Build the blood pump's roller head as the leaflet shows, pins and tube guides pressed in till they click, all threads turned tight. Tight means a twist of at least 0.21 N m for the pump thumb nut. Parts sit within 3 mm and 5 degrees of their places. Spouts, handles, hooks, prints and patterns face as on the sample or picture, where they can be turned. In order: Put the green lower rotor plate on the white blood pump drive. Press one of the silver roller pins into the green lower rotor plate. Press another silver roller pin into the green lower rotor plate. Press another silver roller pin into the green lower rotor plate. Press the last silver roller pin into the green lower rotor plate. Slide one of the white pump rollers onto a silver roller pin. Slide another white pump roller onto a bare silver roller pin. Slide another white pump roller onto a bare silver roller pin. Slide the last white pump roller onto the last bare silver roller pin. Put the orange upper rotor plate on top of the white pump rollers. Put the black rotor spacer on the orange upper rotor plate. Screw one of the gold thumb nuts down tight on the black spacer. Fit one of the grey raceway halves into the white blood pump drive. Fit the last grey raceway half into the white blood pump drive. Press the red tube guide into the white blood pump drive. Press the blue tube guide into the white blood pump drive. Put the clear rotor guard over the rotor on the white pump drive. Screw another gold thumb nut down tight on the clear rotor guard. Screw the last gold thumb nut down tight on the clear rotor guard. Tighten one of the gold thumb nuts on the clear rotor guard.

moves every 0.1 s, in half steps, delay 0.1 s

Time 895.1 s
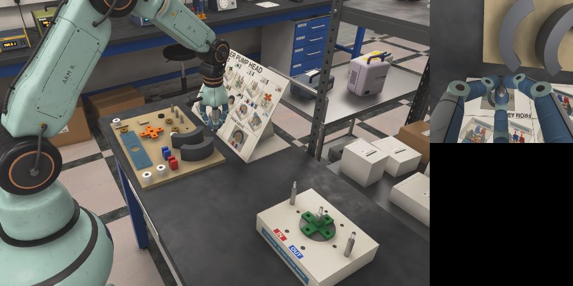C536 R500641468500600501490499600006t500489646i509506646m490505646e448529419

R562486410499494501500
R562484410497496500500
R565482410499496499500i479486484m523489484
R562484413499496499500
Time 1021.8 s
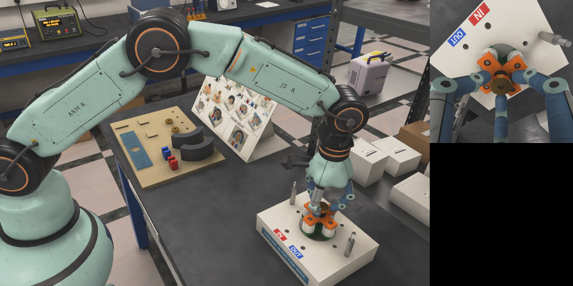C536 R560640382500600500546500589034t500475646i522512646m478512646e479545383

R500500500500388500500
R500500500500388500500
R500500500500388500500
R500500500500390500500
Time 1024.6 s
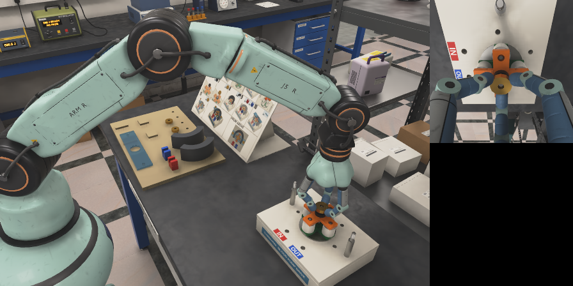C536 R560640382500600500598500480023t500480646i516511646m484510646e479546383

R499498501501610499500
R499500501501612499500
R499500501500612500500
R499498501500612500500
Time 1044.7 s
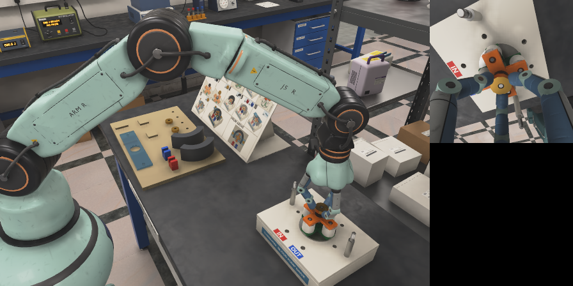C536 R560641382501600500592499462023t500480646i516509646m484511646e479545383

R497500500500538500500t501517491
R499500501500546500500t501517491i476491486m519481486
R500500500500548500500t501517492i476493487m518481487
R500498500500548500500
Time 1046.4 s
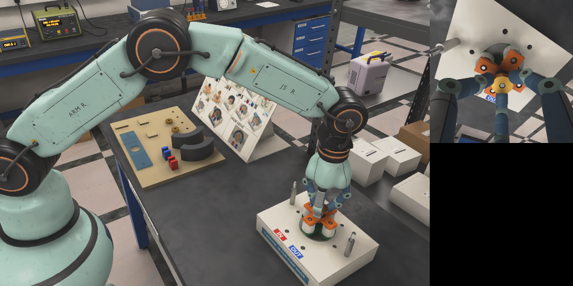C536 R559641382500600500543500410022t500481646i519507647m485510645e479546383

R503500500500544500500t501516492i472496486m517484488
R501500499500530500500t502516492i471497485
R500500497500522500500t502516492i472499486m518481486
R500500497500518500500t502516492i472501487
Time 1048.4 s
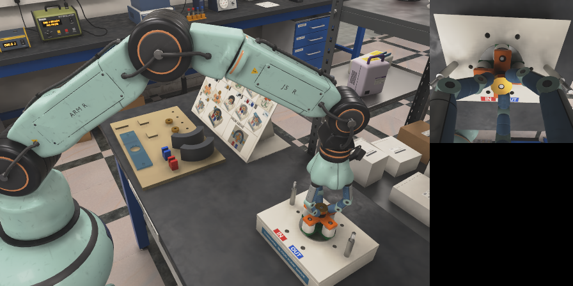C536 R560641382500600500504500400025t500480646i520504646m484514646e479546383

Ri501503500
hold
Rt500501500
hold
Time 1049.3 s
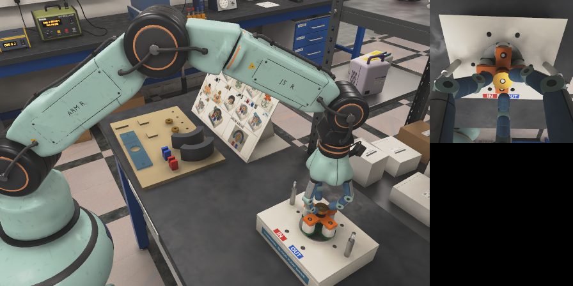C536 R558635384501600500504500400030t500478646i522507646m481516646e477542384

R443478570499492501500t500498500i500504500m498498500
R432492582499486501500t500497501i500504500
R431502583500480500500t500493501i504506500m494501500
R431510583500478500500m495501500
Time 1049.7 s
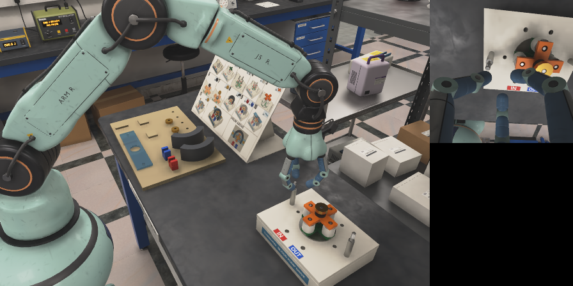C536 R545633400501600499514499401035t500475646i522511646m478514646e467532392

R431514583501478501500
R431516583501478501500t500498500
R431516583501476501500m499500500
R430516582500476503500
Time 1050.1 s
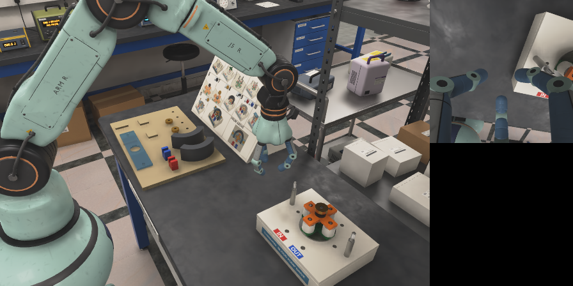C536 R529636419501600500531499405043t500470647i526514646m475515647e458527399

R431516580499478501500
R432516582500478500500
R432516582501478501500
R431516583501478501500
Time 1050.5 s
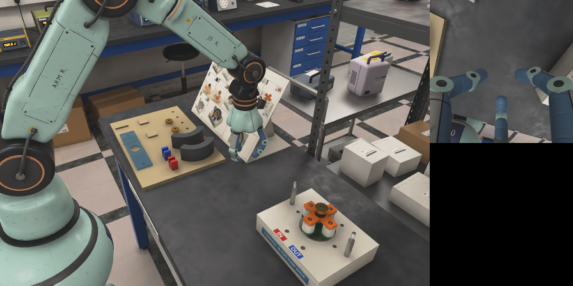C536 R514640437501600499547499412044t500470647i526515646m474515647e452525407

R431518583501478501500
R431518583501478501500
R434520580501478501500
R435522579501478501500
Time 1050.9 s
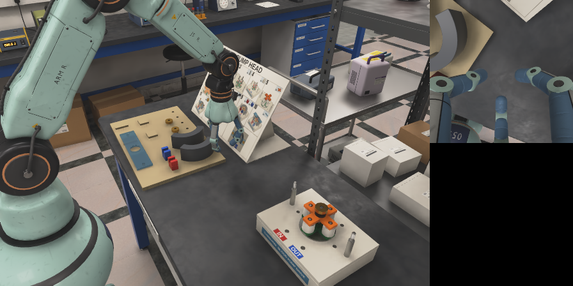C536 R499644455500600499561499421044t500470647i526515646m474515647e447526415

R438526573501482501500
R453528557501490501500
R472524534
R488514516
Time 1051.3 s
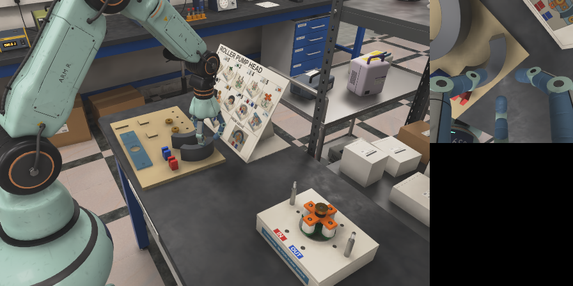C536 R489650468500600499568500427044t500470647i526515646m474515647e445528422

hold
hold
hold
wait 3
R501500501
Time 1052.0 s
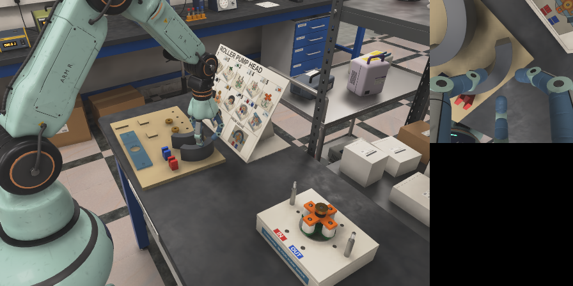C536 R488650468500600500568500426044t500470647i526515646m474515647e445529422

hold
hold
R500514500
R499530501t500505500i496498500m504498500
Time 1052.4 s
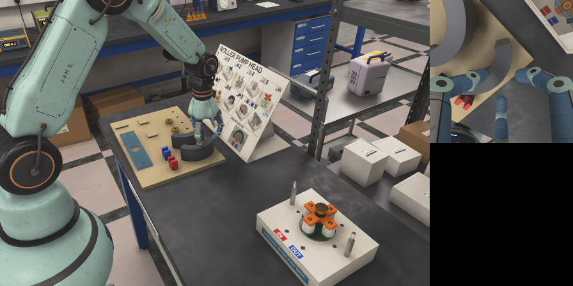C536 R488651468500600500568500426044t500470647i526515646m474515647e445529423

R500534503
R500528503t500505500m504498500
R500516500t500505500i496498500m504497500
Rt500505500i496498500m504497500
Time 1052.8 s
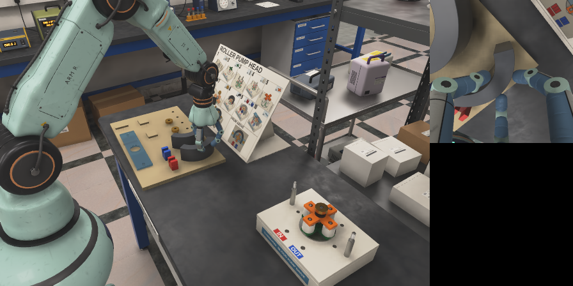C536 R488657469500600500568500426033t500476647i522512646m478513647e447532425

R500500500t500505500m504497500
Rt500501500i499500500m501499500
Rt500512494i486492493m515491492
Rt500523487i473483482m529483481
Rt500531481i466479473m536479471
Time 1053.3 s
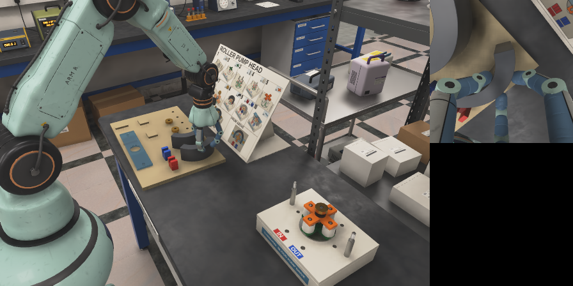C536 R488657469500600500568500426025t500479646i516511645m483511646e447532425

Rt500531481i472479477m529479476
R501496499t500532480i481479482m518478482
R503476497t500530481i485478484m512477486
R508454491i486477484m511476486
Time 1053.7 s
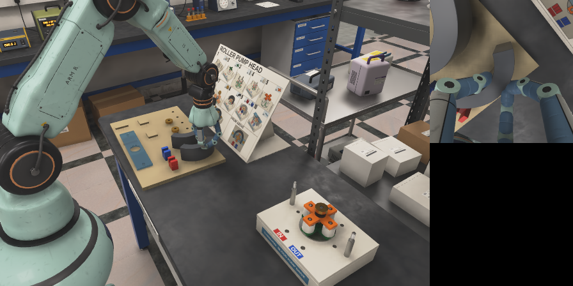C536 R488657469500600500568500426015t500479646i505511641m497512640e447531424

R529442472
R546442453500498500500t500532481i487477485m509476487
R559448440500492500500t500532480i488477485m508476487
R565454432499490499500i489477486m507476488
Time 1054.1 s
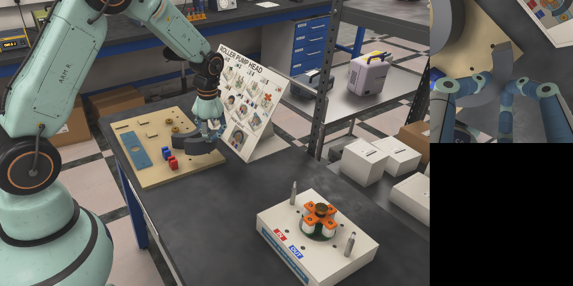C536 R496645461500600501569500427014t500478646i506510641m497511640e446526416

R568462429499488499500
R571466429500488500500i490476487m505475489
R572470428499488501500
R571472427499488501500t500533479i492476487m503474490
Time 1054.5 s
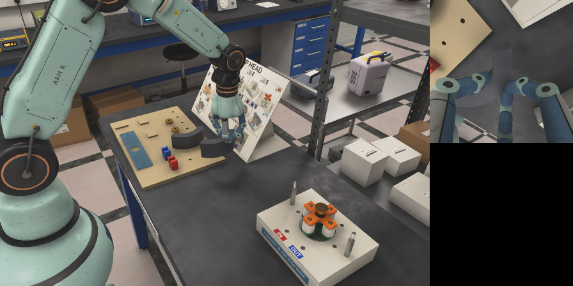C536 R511636446500600501575500434014t500477646i505510641m497510641e450525408

R571472427499488499500
R571472429499488499500t500534478i494476487m502474490
R571472429500488500500i495475488m501474490
R569472428500488500500
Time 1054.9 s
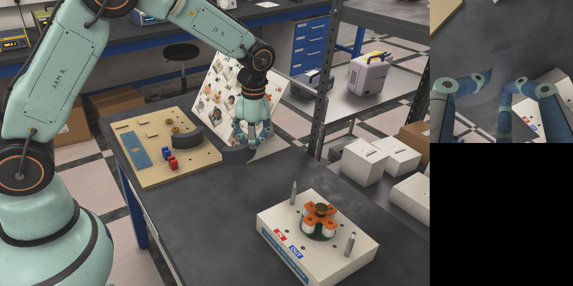C536 R526630430500600500581500441013t500476646i505509641m496509641e456527402

R571472427499486499500t500535478i496475488m500475491
R571472429499488499500
R571472427500488500500
R569472428500488500500
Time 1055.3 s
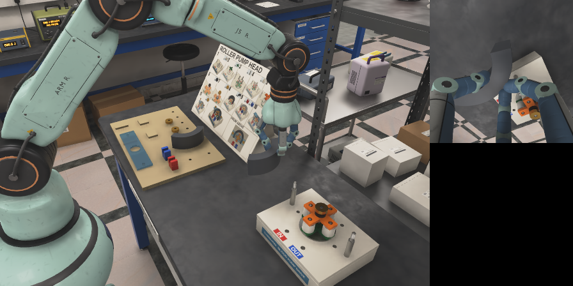C536 R542624414500600500586500449013t500476646i506508642m496508641e464531396

R571472427499488499500
R572472428499488499500
R572472428500488500500
R571474427500488500500t500536477i496475489m499475492
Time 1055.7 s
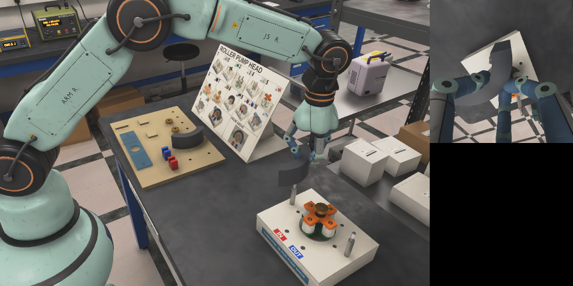C536 R558618398500600500591500458013t500476646i506508642m496508641e474540389

R571480427499488499500
R570492431499488499500
R556530446499488499500
R541570459500488500500
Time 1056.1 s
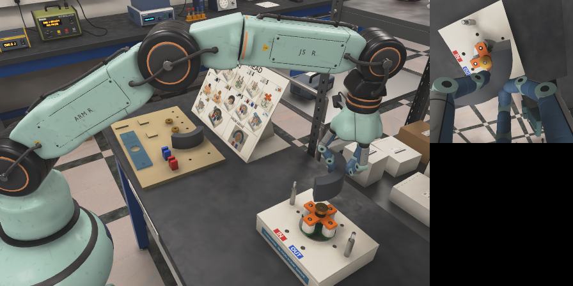C536 R572616383500600500594500466013t500476646i506508642m495508642e487559381

R525590476500490500500
R514594488499492499500
R504582496499494499500
R501560499t500537476i497475489
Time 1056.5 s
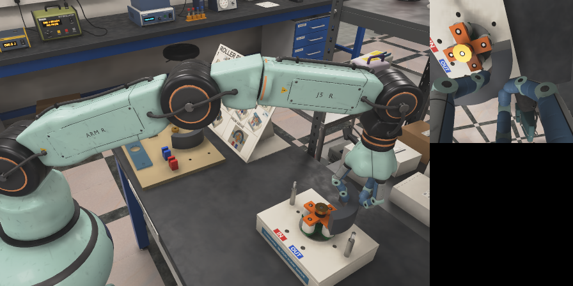C536 R577635378500600500596500473013t500476646i506508642m495508642e491568379

R500536500
hold
hold
hold
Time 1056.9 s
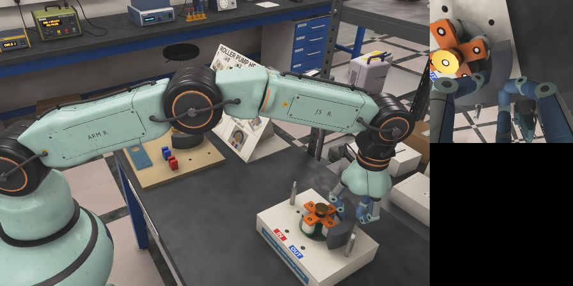C536 R577642378500600500597500474013t500476646i506508642m495508642e491569379

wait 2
R499498501
R496498504499498504500
R496496504
R497498503
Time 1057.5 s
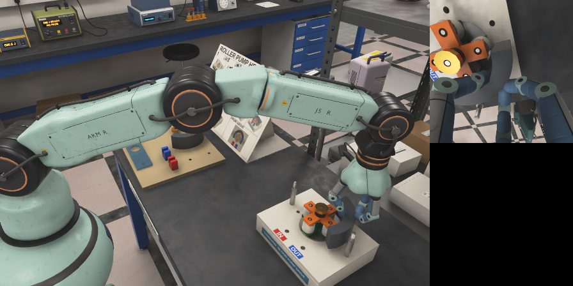C536 R577642378498600499597501475013t500476646i506508642m495508642e492570380

hold
R500504500
R500508500
R500508500
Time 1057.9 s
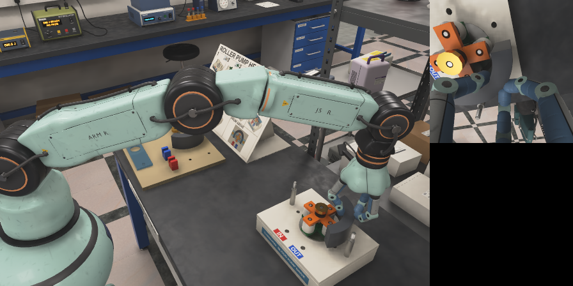C536 R577642378498600499597501475013t500476646i506508642m495508642e492570380

R499508501
R499510501
R500508500
R500508500
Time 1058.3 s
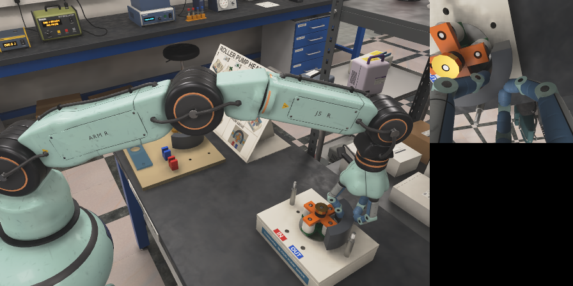C536 R577644378498600499597501475014t500476646i506508642m495508642e492571380

R500498500
hold
hold
hold
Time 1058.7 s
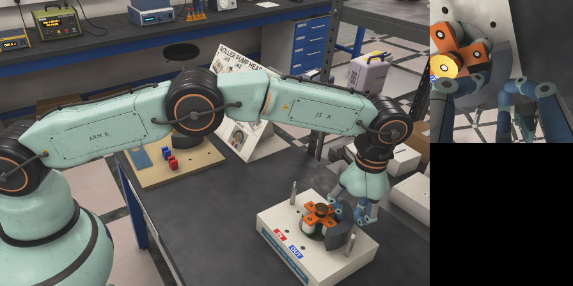C536 R577644378498600499597502475014t500476646i506508642m495508642e492571380

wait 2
R499500501t500531482i497480492m500480494
Rt500513495i497495498m502495499
Rt500499500i501500500m499500500
R500500500t500497500i503501500m497501500
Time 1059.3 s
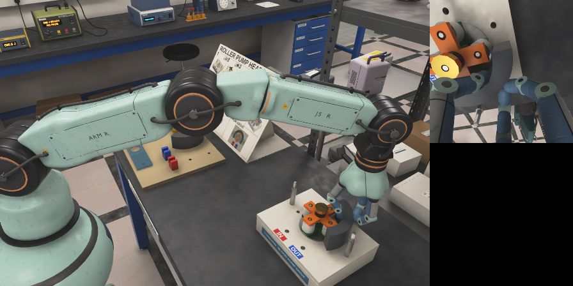C536 R577644378498600499597501475015t500475647i506509642m495510642e492570380

Rt500495500i504502500m495502500
hold
Rt500500499i506502501m494502501
Rt500503500i509502503m491502503
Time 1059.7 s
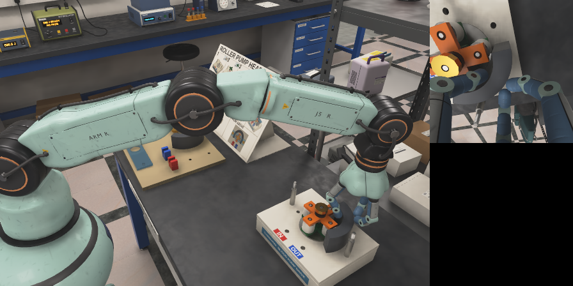C536 R577644378498600499597502475024t500471646i510511642m490511642e492570380

Rt500502500i510502503m489502503
Ri509502503m491502503
R500496500i506501502m494501502
R497478503i504501501m496501501
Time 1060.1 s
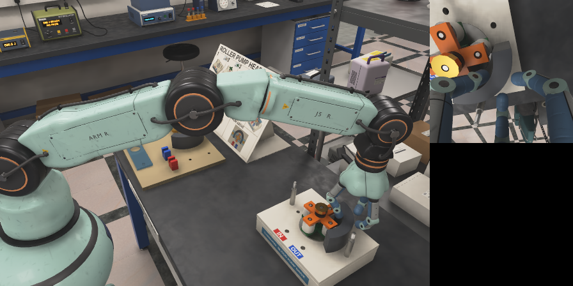C536 R577644378498600499597502475035t500473646i521513646m479513646e492570380

R492456509
R470450529500502500500
R447456552500506500500
R429468568499512499500
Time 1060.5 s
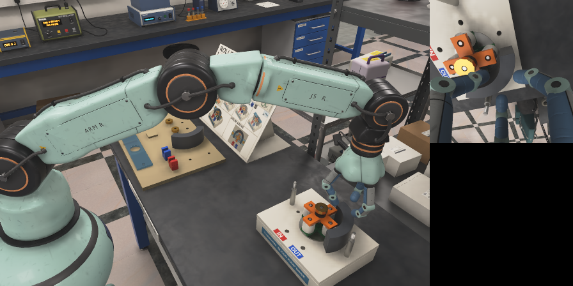C536 R570634385498600499596501473038t500473646i523514646m477514646e486557383

R422484575500520500500t500497500i503501500m497501500
R421496577499524501500
R422504575499526501500
R419508578500526500500
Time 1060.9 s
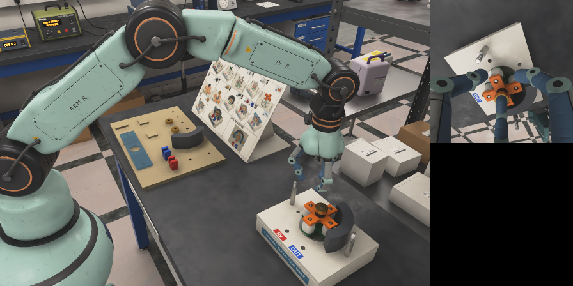C536 R553633401499600498590500457043t500470646i525515646m475515646e474540392

R421510577500526500500
R421512577501526501500
R422512575501526501500
R424512574500524500500
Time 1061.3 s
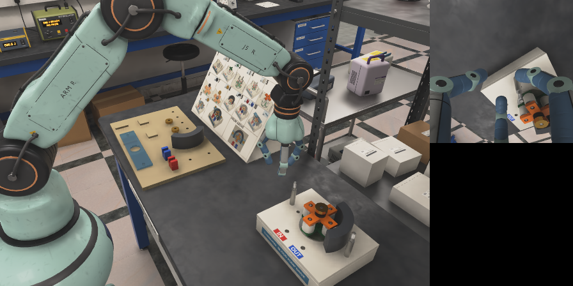C536 R536635418499600499580500440044t500470646i526515646m474515646e463531399

R421512577500524500500
R421512577500526500500
R424512574501526501500
R424514576503524500500
